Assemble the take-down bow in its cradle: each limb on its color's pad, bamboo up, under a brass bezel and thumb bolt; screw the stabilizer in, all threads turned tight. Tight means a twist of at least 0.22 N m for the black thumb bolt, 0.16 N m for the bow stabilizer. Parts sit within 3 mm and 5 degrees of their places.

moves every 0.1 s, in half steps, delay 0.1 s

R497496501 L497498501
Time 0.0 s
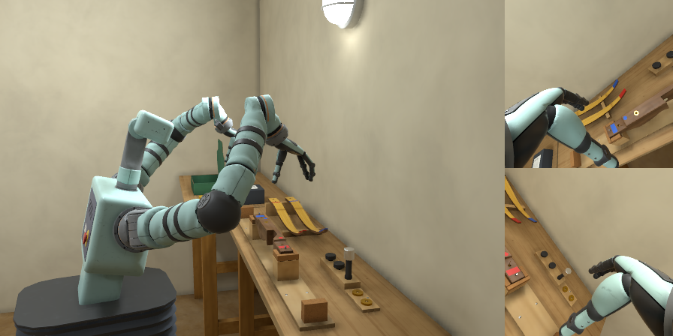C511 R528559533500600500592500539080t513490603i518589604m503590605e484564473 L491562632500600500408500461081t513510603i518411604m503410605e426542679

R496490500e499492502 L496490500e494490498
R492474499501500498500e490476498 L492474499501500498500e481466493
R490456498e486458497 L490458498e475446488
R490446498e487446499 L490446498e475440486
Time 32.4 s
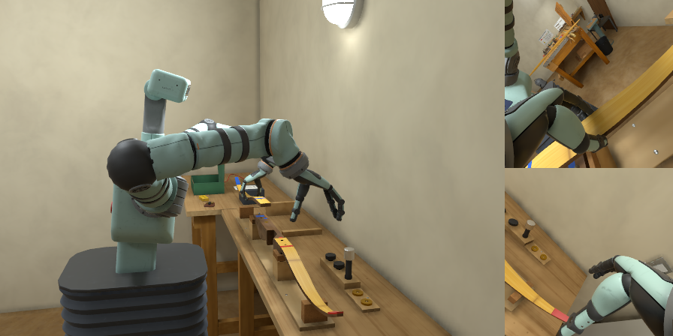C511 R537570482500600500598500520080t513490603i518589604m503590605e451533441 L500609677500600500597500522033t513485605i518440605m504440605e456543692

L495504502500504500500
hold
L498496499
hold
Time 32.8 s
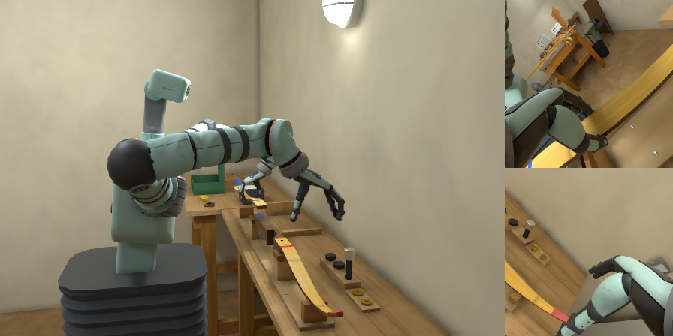C511 R537570483500600500598500520080t513490603i518589604m503590605e451533441 L499610677500600500598500520033t513485605i518440605m504440605e456543692

L498498499
L498502506
L499506514
L501512524
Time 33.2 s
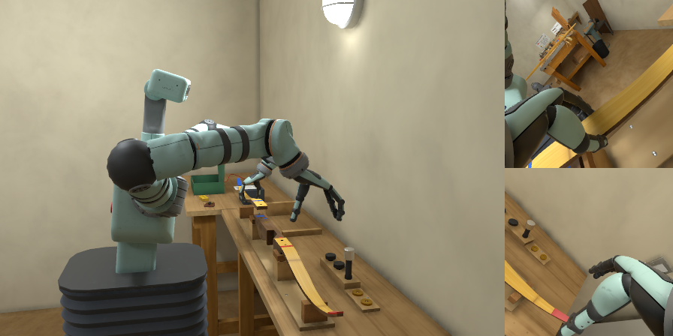C511 R537570482500600500598500520080t513490603i518589604m503590605e451533441 L500610678500600500598500521033t513485605i518440605m504440605e456544692

L502518533
L503522536501502498500
L503522536
L500518526
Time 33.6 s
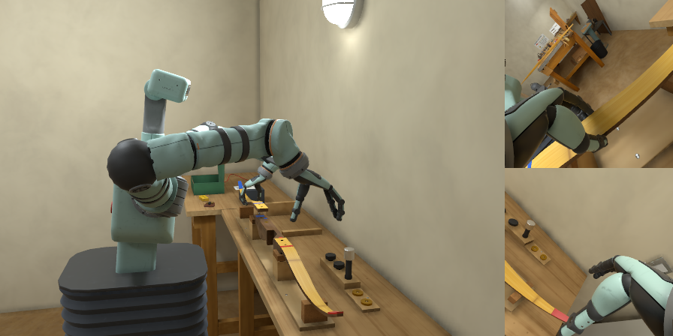C511 R537570483500600500598500520080t513490603i518589604m503590605e451533441 L501616686500600500598500520033t513485605i518440605m504440605e457546692

L498516516
L496510509
L496506505
hold
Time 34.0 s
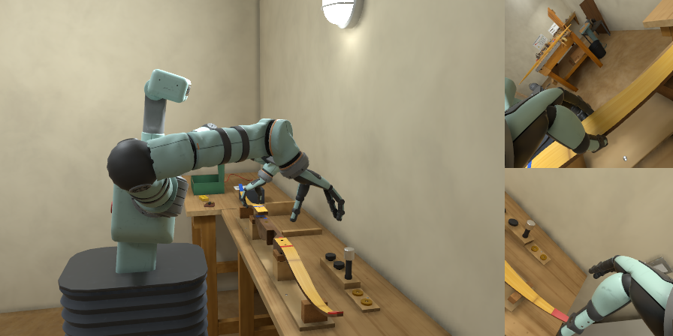C511 R537570483500600500598500520080t513490603i518589604m503590605e450533441 L501619688500600500598500520033t513485605i518440605m504440605e458547692

hold
hold
L498498499
L498502499
L499504497
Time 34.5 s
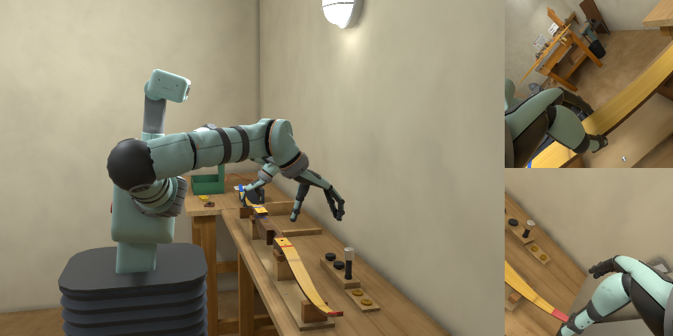C511 R537570483500600500598500520080t513490603i518589604m503590605e450533441 L501620688500600500598500520033t513485605i518440605m504440605e458548692

L499504497
L498504499
L498502499
L498500499t502481496i499511497
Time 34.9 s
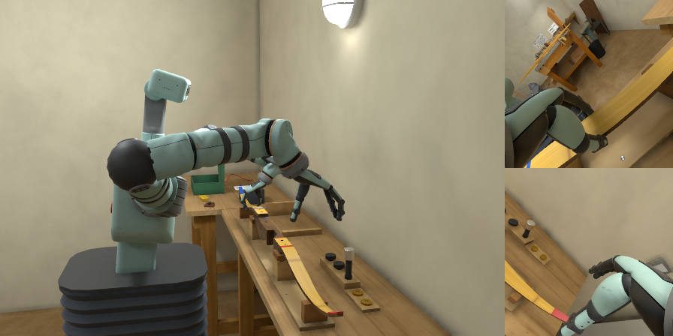C511 R537570483500600500598500520080t513490603i518589604m503590605e451533441 L501621688500600500598500520033t513485605i518440605m504440605e458549692

L497500501
L497500503
L497498503
hold
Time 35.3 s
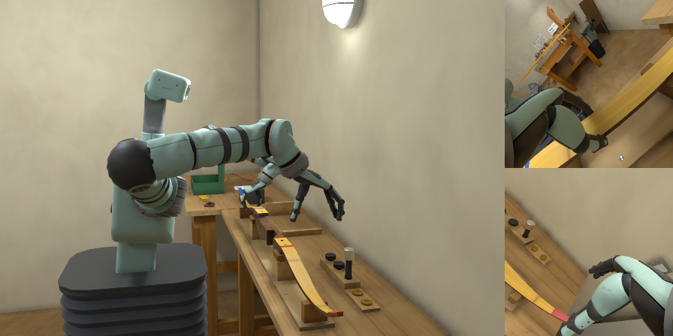C511 R537570482500600500598500520080t513490603i518589604m503590605e450533441 L501622689500600500598500520033t513485605i517440605m504440605e458549692

L498500499
L497500497
L498500495
L499502497
L497504501
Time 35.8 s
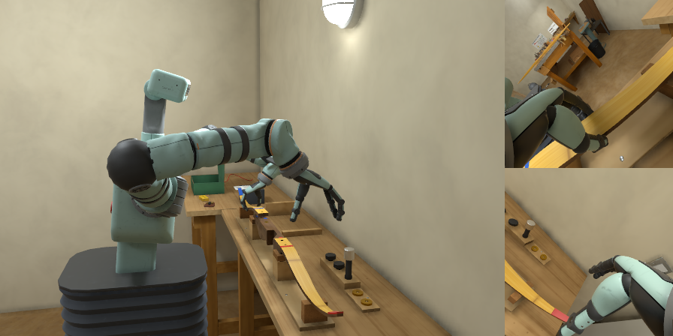C511 R537570483500600500598500520080t513490603i518589604m503590605e451533441 L501622688500600500598499520033t514485605i517440605m504440605e458549692

hold
hold
hold
L497500501
L497496501
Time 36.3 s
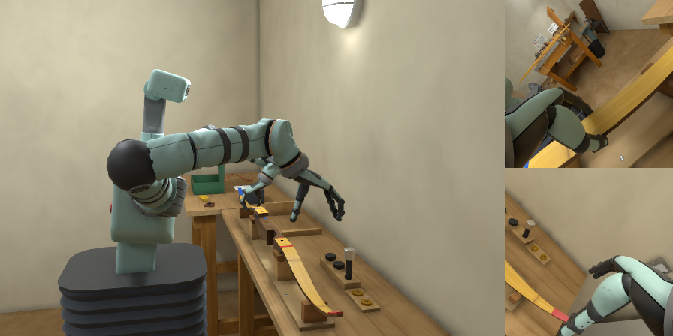C511 R537570482500600500598500520080t513490603i518589604m503590605e451533441 L500622688501600500598499520033t514485605i517440605m504440605e458549692

L498490499
L498484499
L498482499
L498486499t500481496
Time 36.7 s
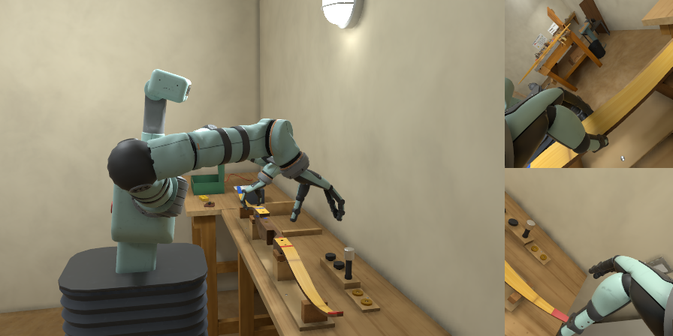C511 R537570483500600500598500520080t513490603i518589604m503590605e451533441 L501621688500600500598500520033t514485605i517440605m504440605e458548692

hold
hold
L497496501
hold
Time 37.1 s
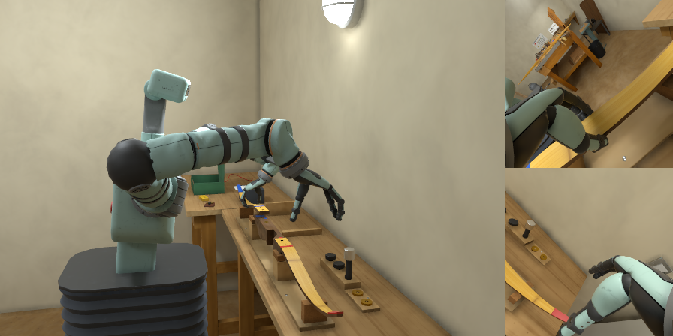C511 R537570482500600500598500520080t513490603i518589604m503590605e451533441 L501619688500600500598500520033t514485605i517440605m504440605e458548692

hold
L496496499500502500500
hold
L498498499501504498500
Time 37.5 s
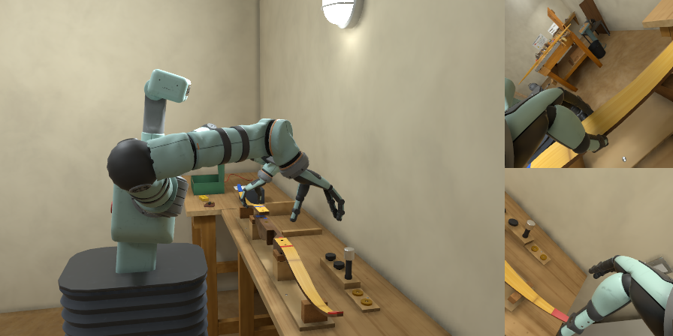C511 R537570483500600500598500520080t513490603i518589604m503590605e450533441 L500619689500600500598500519033t514485605i517440605m504440605e457548692

Lt499481496
hold
hold
L496500499
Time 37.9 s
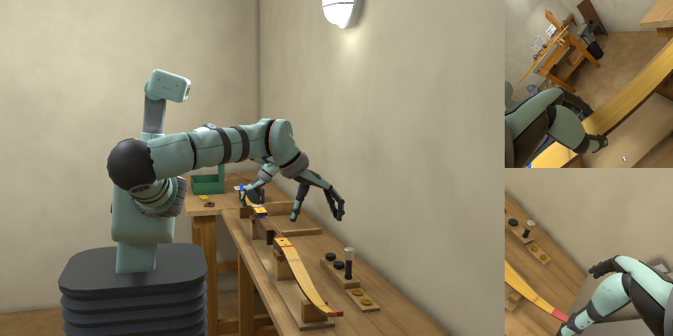C511 R537570483500600500598500520080t513490603i518589604m503590605e451533441 L500619688501600501598499517033t513485605i517440605m504440605e457547693

L498504499
L498506499
L498504499
L499504497
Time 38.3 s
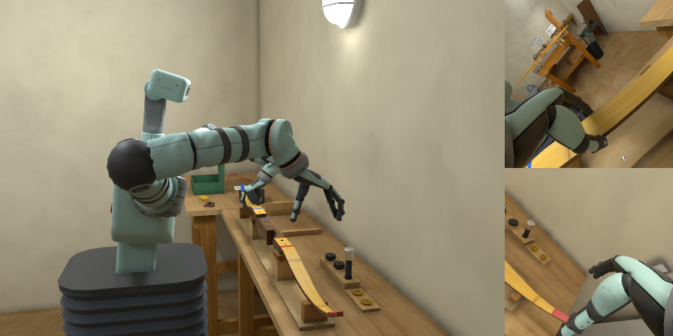C511 R537570483500600500598500520080t513490603i518589604m503590605e451533441 L500621688501600501598499517033t512485605i517440605m504440605e458548693

L499502497
L498500499
L497500503
hold
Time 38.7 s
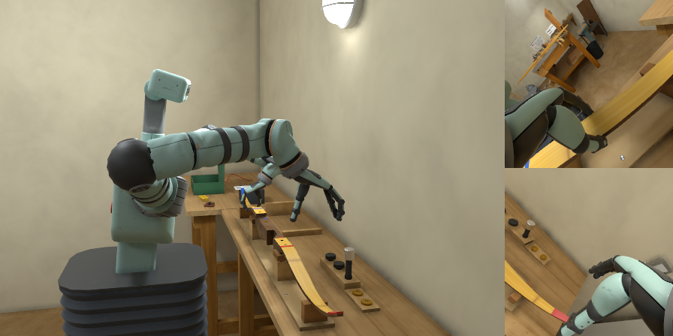C511 R537570483500600500598500520080t513490603i518589604m503590605e451533441 L501622688501600501598499517033t512485605i517440605m504440605e458549692

L497500503
hold
L498500499
L496502499
L497502497
L498504499
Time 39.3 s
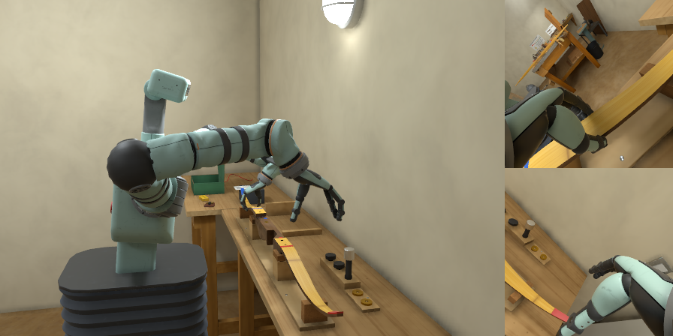C511 R537570482500600500598500520080t513490603i518589604m503590605e451533441 L500622688501600501598499518033t512485605i517440605m504440605e458549693

L497506501
hold
Lt502481496i500510498m500506499
hold
hold
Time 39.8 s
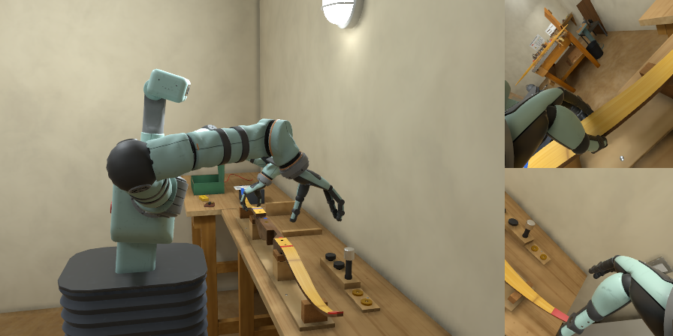C511 R537570482500600500598500520080t513490603i518589604m503590605e451533441 L500622688501600501598499518033t512485605i517440605m504440605e458549693

L497500501
L497496501
L497492501
L497486501
L496482499
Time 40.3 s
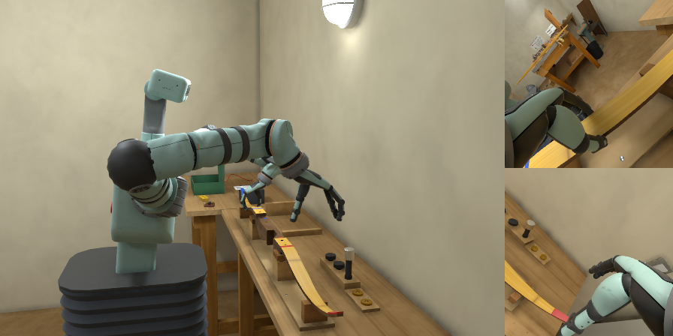C511 R537570483500600500598500520080t513490603i518589604m503590605e451533441 L500621689501600501598499517033t513485605i517440605m503439605e458548693

L496486499
L498492499
hold
hold
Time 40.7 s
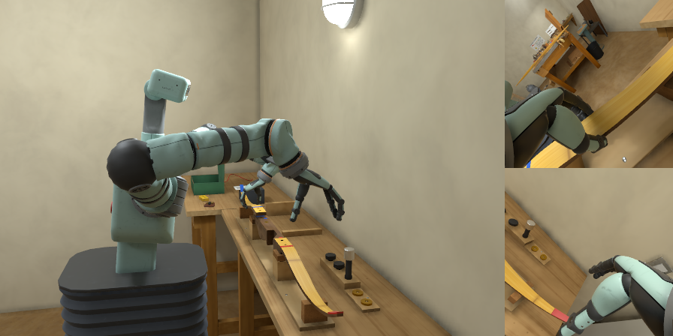C511 R537570482500600500598500520080t513490603i518589604m503590605e450533441 L500619688501600501598499517033t513485605i517440605m503439606e457548693

hold
L500498500
L503502499
L501504498
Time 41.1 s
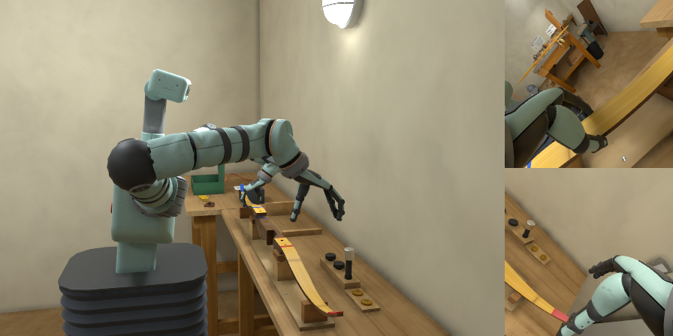C511 R537570483500600500598500520080t513490603i518589604m503590605e451533441 L501620689501600501598499517033t513485605i517440605m503439606e457548693

L501504498
L499504497
L498502499
L497500501
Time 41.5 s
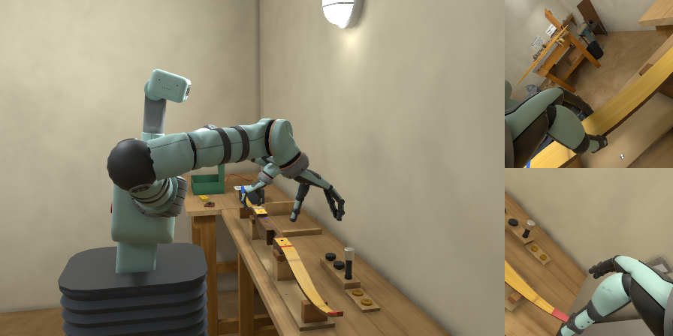C511 R537570483500600500598500520080t513490603i518589604m503590605e450533441 L501621688501600501598499517033t513485605i517440605m503439606e458549692

L497500503
Lt502481496m500508498
L497498503
L497498501
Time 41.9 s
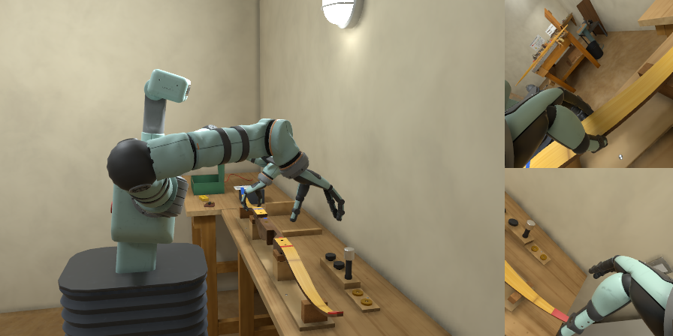C511 R537570483500600500598500520080t513490603i518589604m503590605e450533441 L501622689501600501598499517033t513485605i517440605m503440606e458549692

L497498497
hold
L499498497
L498500499
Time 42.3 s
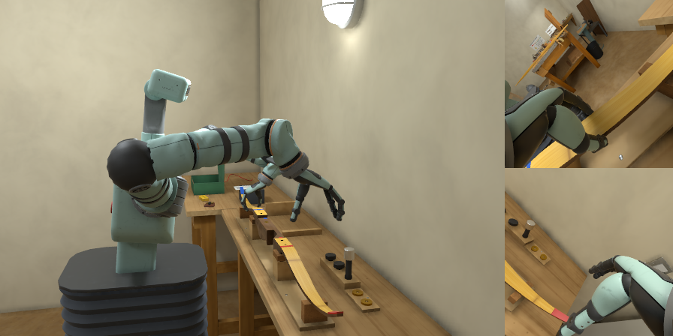C511 R537570483500600500598500520080t513490603i518589604m503590605e450533441 L501622689501600501598499517033t513485605i517440605m503440606e458549692

L498502499
hold
hold
L497496501
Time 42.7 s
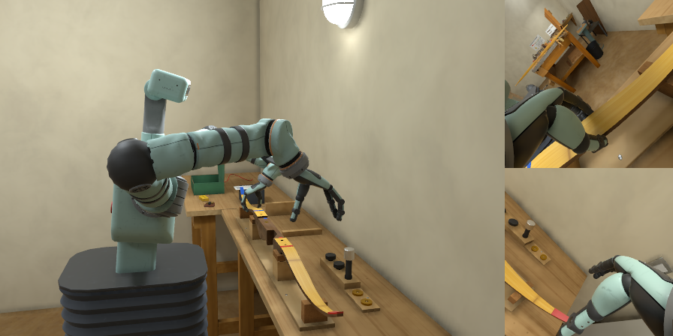C511 R537570483500600500598500520080t513490603i518589604m503590605e451533441 L501623689501600501598499517033t513485605i517440605m503440606e458550692

L496496500
L496498499500498500500
L496498499
hold
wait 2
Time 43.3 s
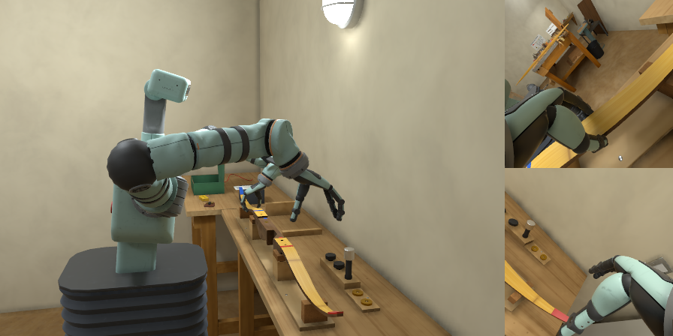C511 R537570482500600500598500520080t513490603i518589604m503590605e451533441 L501623688501600501598499518033t513485605i517440605m503440606e458550693

Ri499500500m500494500
Ri498500500m500472495
Ri496500500m501453477
Ri496500500m502458464
Rm503477467
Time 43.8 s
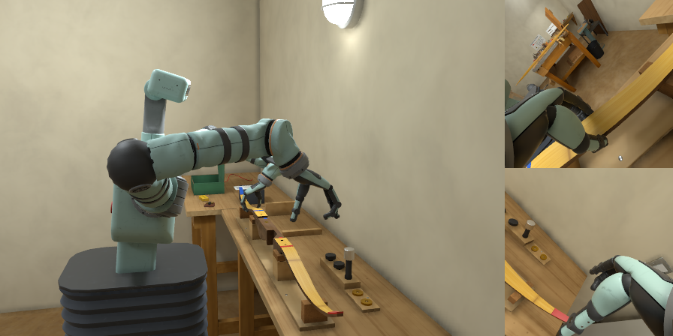C511 R537570482500600500598500520067t513490603i515589604m502550591e451533441 L501623689501600501598499518033t513485605i517440605m503440606e458550693

hold
Rm500498493
Rm500500495
Rt500502501i500497501 Lt500485497i500508498m500506498
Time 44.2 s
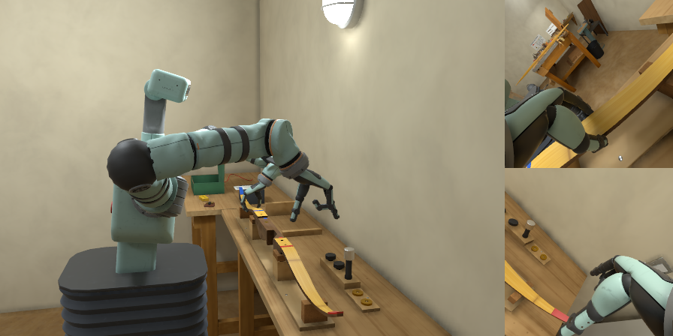C511 R537570482500600500598500520060t513489603i513588604m505536565e451533441 L501623688501600501598499518033t513485605i517440605m503440606e458550693

Rt500508501i500492499m500500498 Lt500495499i500503499m500502499
Rt500510498i500488493 Lt500501500i500499500m500499500
Rt500511493i500488488 Lt500501500i500499500m500499500
Rt500508494i500490488 Lt500501500i500498500m500498500
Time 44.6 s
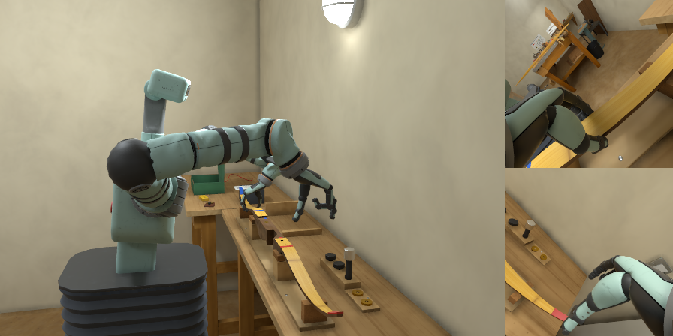C511 R537570483500600500598500520046t512497603i513575601m505537562e451533441 L501623689501600501598499518036t513487605i517439605m503439606e458550693

Ri501490493 Lt500502500i500498500m500497500
Rt495498492i500497497 Lt500505500i500494500m500493500
Ri500497499 Lt500510500i500489500m500489500
Rt499500488i500498500 Lt500507500i500490500m500490500
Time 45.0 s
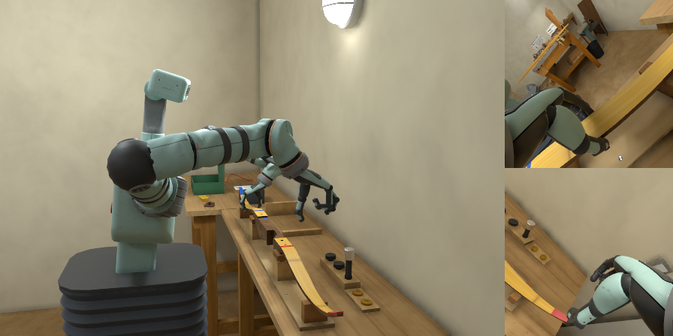C511 R537570483500600500598500520030t513508601i513566591m505537562e451533441 L501623688501600501598499518044t513491605i517434605m503433606e458550693

Rt500507492
Rt500502500i500497500
Rt501510499i502489496m500500498
Rt500501498i500501500m500500501
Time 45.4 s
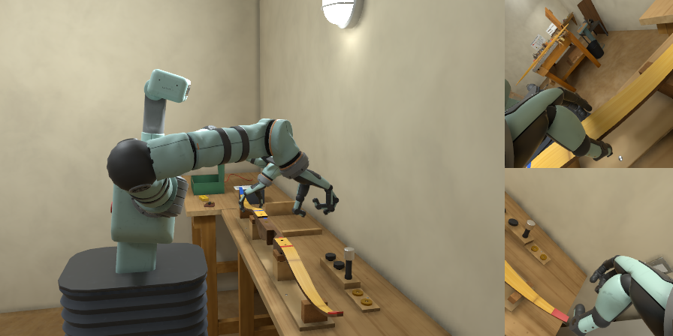C511 R537570482500600500598500520025t513511593i514562591m505537562e451533441 L501623688501600501598499518058t513496605i517426605m503425606e458550693

Rt500499497m500500501
Rt500500498i499505501m500500501
Ri500502500 L498494499
L498490499
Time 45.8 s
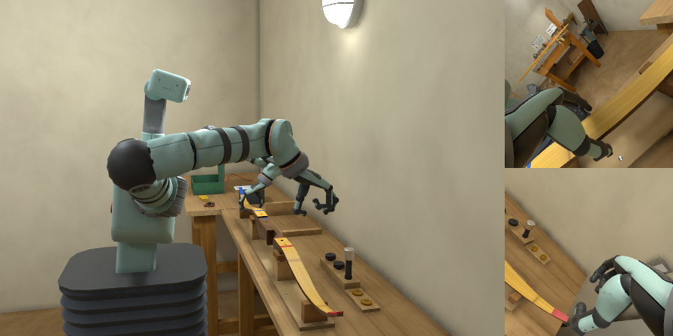C511 R537570483500600500598500520023t513514591i514563591m505536563e451533441 L501623688501600501598499518058t513496605i517426605m503425606e458550693

L497480501
L497468503
L494450509
L493434519
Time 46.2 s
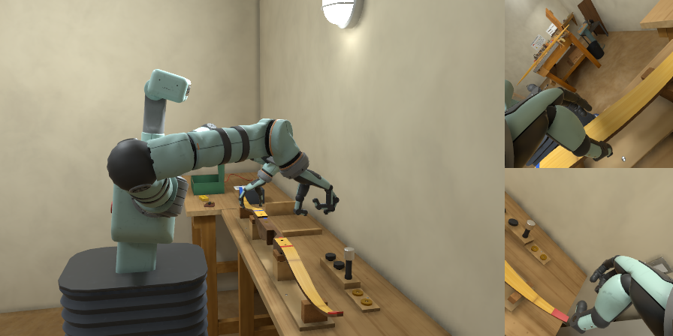C511 R537570483500600500598500520022t513515590i514564591m505536563e451533441 L500618689501600501598499518058t513496605i517426605m503425606e457548693

L491422529
L490414537
L492416538
L491426535
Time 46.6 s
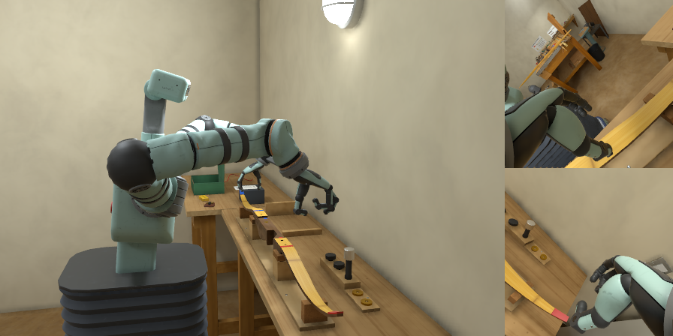C511 R537570483500600500598500520022t513515590i514564591m505536563e451533441 L499598697501600500598499518058t513496605i517426605m503425606e452537692

L492446525
L496466516
L499482508
hold
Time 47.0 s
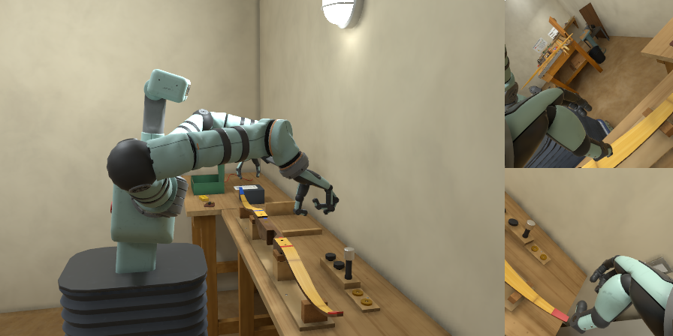C511 R537570482500600500598500520022t513515590i514564591m505536563e451533441 L498591701501600500598499518058t513496605i517426605m503425606e451533691

hold
hold
R498498499
R503498499497496497500
R509500499495492491500
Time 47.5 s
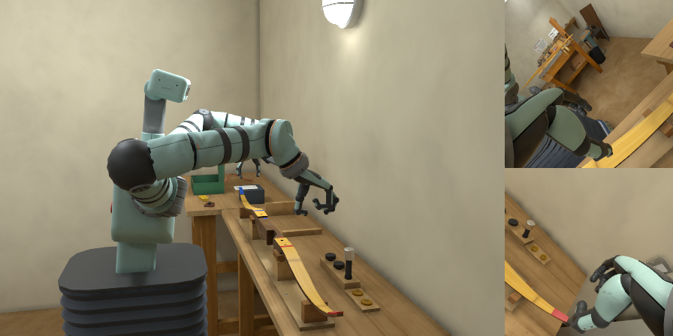C511 R537570482500600499598500520022t513515590i514564591m505536563e451533441 L498590701501600501598499518058t513496605i517426605m503425606e452533690

R517500500490486487500
R525500501483480483500
R533500504477474476500
R539500509471468469500
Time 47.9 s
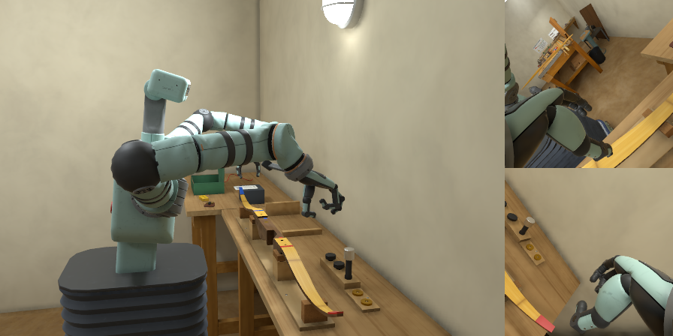C511 R544570483515598488593490536022t513515590i514564591m505536563e453534440 L498591701501600501598499518058t513496605i517426605m503425606e452533690

R544498515467460463500
R547494523460454459500
R548490532454448454500
R545486544450440448500
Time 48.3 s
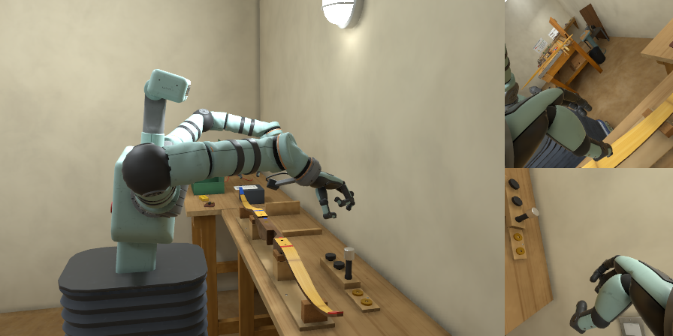C511 R556569487549582472570481569022t513515590i514564591m505536563e459536440 L498591701501600501598499518058t513496605i517426605m503425606e452533690

R542480557443434443500
R533476569436432438500
R522472580430428432500
R509470587426426426500
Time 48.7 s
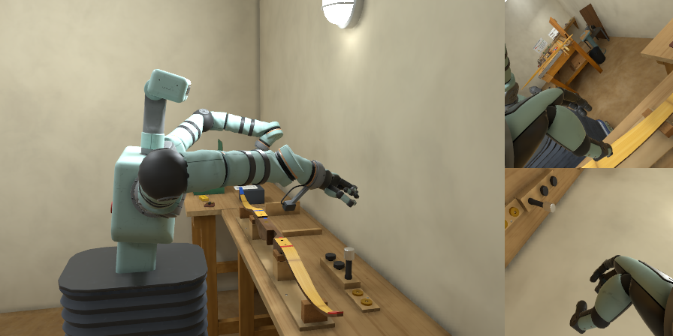C511 R565564500587544477527497596022t514515590i514564591m505536563e464538441 L498591701501600501598499518058t513496605i517426605m503425606e452533690

R497468589426428421500
R484470588423430416500e531508508
R473476584419432412500e531502510
R463484582416434409500
